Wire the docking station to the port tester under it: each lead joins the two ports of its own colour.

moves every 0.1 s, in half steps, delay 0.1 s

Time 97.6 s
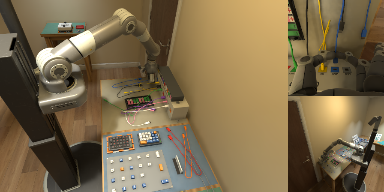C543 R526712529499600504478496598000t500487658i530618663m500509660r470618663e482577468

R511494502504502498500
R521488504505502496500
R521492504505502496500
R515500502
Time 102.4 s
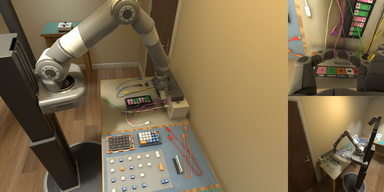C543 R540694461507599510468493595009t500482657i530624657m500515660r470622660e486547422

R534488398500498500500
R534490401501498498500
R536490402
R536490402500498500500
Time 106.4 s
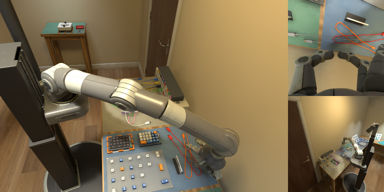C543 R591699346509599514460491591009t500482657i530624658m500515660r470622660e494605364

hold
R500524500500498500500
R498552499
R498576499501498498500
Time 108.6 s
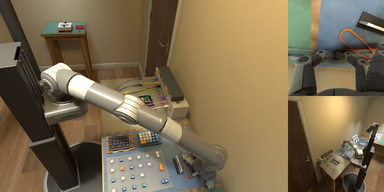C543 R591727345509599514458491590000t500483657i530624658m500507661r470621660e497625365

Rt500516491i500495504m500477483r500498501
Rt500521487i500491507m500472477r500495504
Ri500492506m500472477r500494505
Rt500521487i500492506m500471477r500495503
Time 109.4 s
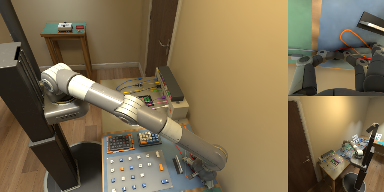C543 R591727345509599514458491590000t500486657i530609669m500504659r470609669e497625365

R497486505i500492505r500495503
R497474505t500521486i500492505r500497501
R497466508i500494503m500469474r500498501
R497470505t500521485r500497501
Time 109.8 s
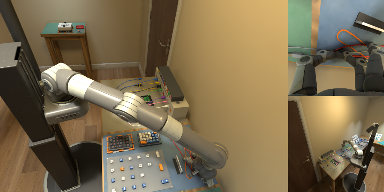C543 R591723346509599515458490590000t500486658i530600674m500505660r470601674e496622364

Rr500496502
Ri500498501
Ri500497501r500497501
hold
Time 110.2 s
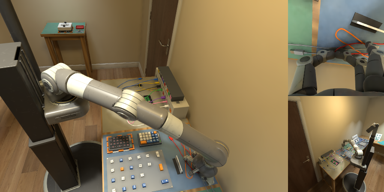C543 R590720346509599515458490590000t500487658i530596676m500505660r470597676e496617364

Rr500498501
Rr500498501
hold
Rr500499500
hold
R501496503
R500478504496500502500
R497456508490500505500
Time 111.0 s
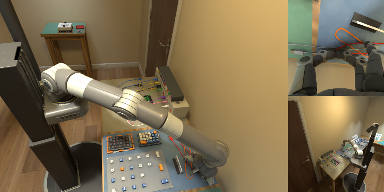C543 R590720347508599514458490590000t500487658i530594677m500505660r470594676e496617364

R496428514485500509500
R493410519484498511500
R492400521486498510500
R487400525490500508500
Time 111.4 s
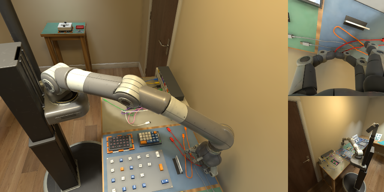C543 R589703350503600504458498591000t500487658i530594677m500505660r470594676e496605369

R485400528
R482402529
R480404535499500502500
R479406541
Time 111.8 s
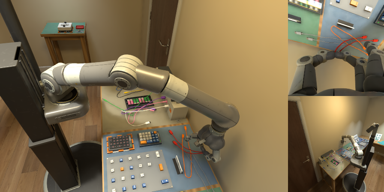C543 R586681356501600500458500591000t500487658i530594677m500505660r470594676e493588375

R476408546e469434516
R475412548
R474414545
R477414544
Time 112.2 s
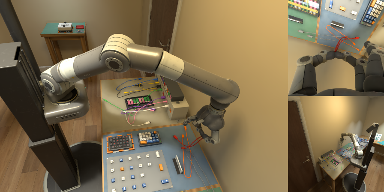C543 R580661365501600500458501591000t500487658i530594677m500505660r470594676e485572379

R478414543
R480416539
R482416532
R489414521
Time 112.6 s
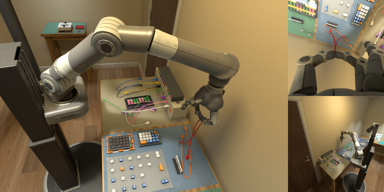C543 R575640375501600500458501591000t500487658i530594677m500505660r470594676e477559385

R493416512
R497422505
R499438502
R498458503
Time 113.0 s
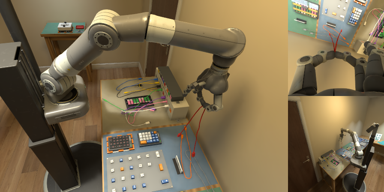C543 R574624377501600500458500591000t500487658i530594677m500505660r470594676e475557388

R499480502
hold
R500500500
hold
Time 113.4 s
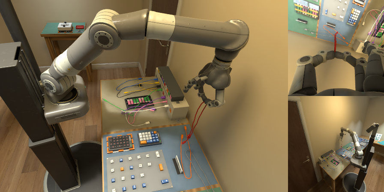C543 R573620377500600500458500591000t500487658i530594677m500505660r470594676e475557389

hold
hold
hold
hold
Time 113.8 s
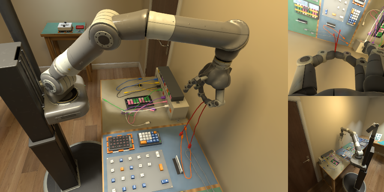C543 R573620377500600500458500591000t500487658i530594677m500505660r470594676e475557389

hold
hold
hold
hold
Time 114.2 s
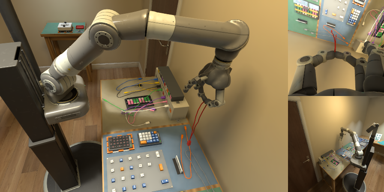C543 R573620377500600500458500591000t500487658i530594677m500505660r470594676e475557389

hold
hold
hold
hold
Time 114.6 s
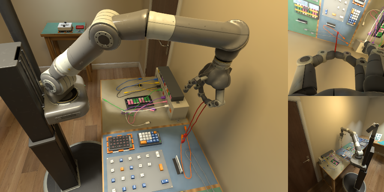C543 R573620377500600500458500591000t500487658i530594677m500505660r470594676e475557389

hold
hold
hold
hold
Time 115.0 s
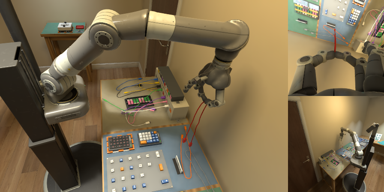C543 R573620377500600500458500591000t500487658i530594677m500505660r470594676e475557389

hold
hold
hold
hold
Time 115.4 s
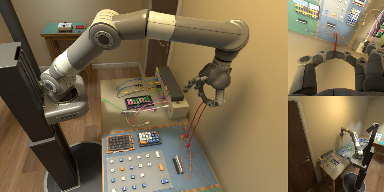C543 R573620377500600500458500591000t500487658i530594677m500505660r470594676e475557389

hold
hold
hold
hold
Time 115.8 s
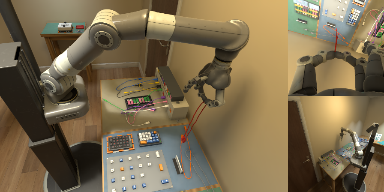C543 R573620377500600500458500591000t500487658i530594677m500505660r470594676e475557389

hold
hold
hold
hold
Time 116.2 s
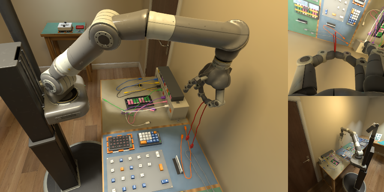C543 R573620377500600500458500591000t500487658i530594677m500505660r470594676e475557389

hold
hold
hold
hold
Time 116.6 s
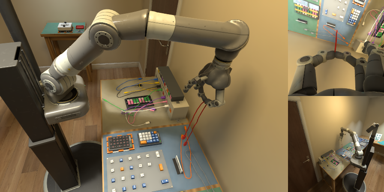C543 R573620377500600500458500591000t500487658i530594677m500505660r470594676e475557389

hold
hold
hold
hold
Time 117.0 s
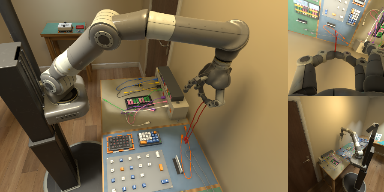C543 R573620377500600500458500591000t500487658i530594677m500505660r470594676e475557389

hold
hold
hold
hold
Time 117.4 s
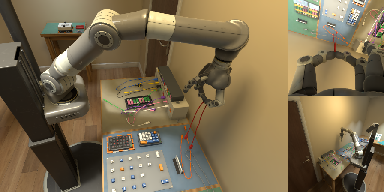C543 R573620377500600500458500591000t500487658i530594677m500505660r470594676e475557389

hold
hold
hold
hold
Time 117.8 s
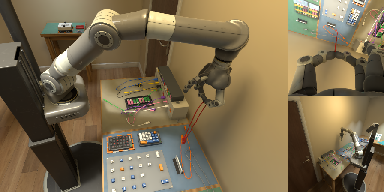C543 R573620377500600500458500591000t500487658i530594677m500505660r470594676e475557389

hold
hold
hold
hold
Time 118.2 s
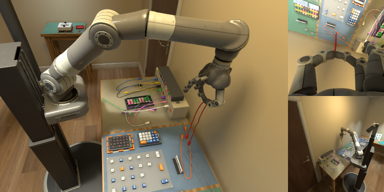C543 R573620377500600500458500591000t500487658i530594677m500505660r470594676e475557389

hold
hold
hold
hold
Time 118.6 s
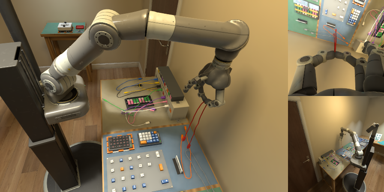C543 R573620377500600500458500591000t500487658i530594677m500505660r470594676e475557389

hold
R497500505
R492500509
R488498516
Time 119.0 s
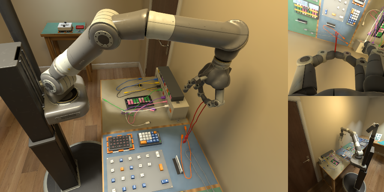C543 R573620378500600500458500591000t500487658i530594677m500505660r470594676e475556389

R481498523
R474498531
R467500538502502501500
R462498545
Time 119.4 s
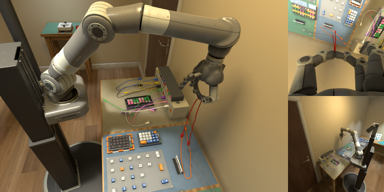C543 R568620384500600500458500591000t500487658i530594677m500505660r470594676e470552390

R458498552
R450498561
R443498568502502501500
R438500572
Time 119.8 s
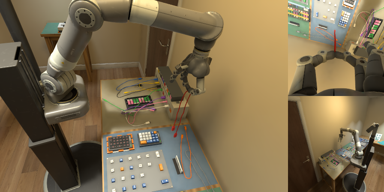C543 R558620396500600500459500591000t500487658i530594677m500505660r470594676e461544395

R436500575
R434498579502502501500
R433498580
R434498579
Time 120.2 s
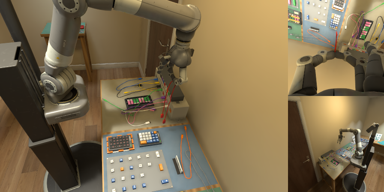C543 R543620413500600501461499592000t500487658i530594677m500505660r470594676e447536401

R433500580503502502500
R433500580
R434500579
R434498579
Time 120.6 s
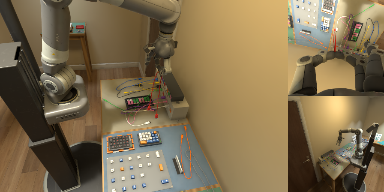C543 R528620430500600502462498592000t500487658i530594677m500505660r470594676e435532407

R433498580502502501500
R434500579
R434502579503502502500
R434502579
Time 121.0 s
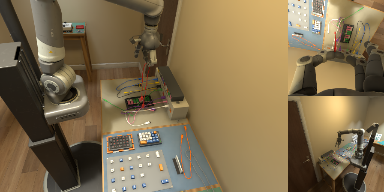C543 R512620448500600503463497593000t500487658i530594677m500505660r470594676e423529412

R433500580
R433500580
R433502580502502501500
R434502579
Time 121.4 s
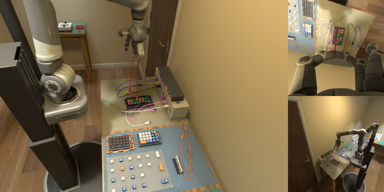C543 R497620466499600503464497593000t500487658i530594677m500505660r470594676e415529414

R434500579503502502500
R433502580
R434502579
R434502579
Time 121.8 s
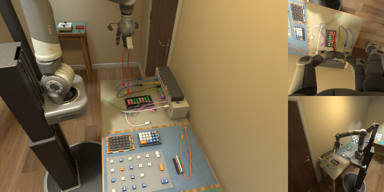C543 R481621483499600504465496594000t500487658i530594677m500505660r470594676e411529415

R434502579502502501500
R434502579
R434502579503502502500
R438502576
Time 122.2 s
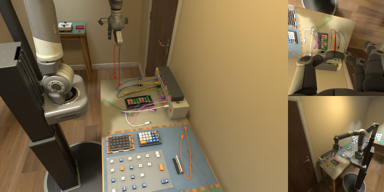C543 R466621501499600505466495594000t500487658i530594677m500505660r470594676e414529417

R441502571
R444502566e545506514
R450502561504502500500e544508516
R459502550
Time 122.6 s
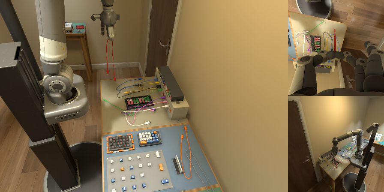C543 R453622517498600505467494594000t500487658i530594677m500505660r470594676e423530421

R462504542502500501500
R468520536
R477540528
R486562515
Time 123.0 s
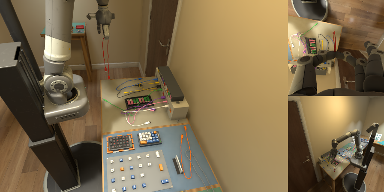C543 R445625526498600506468494594000t500487658i530594677m500505660r470594676e431532426

R490578505
R497590493
R506592480
R512584455
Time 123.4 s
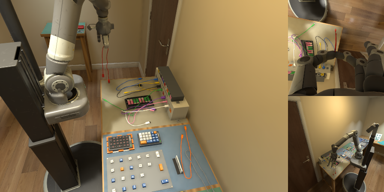C543 R443644526498600506468494594000t500487658i530594677m500505660r470594676e438535431

R517566440
R513536456
hold
hold
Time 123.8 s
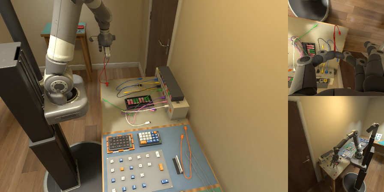C543 R446656517498600507468493594000t500487658i530594677m500505660r470594676e438535429

R500500500
hold
hold
hold
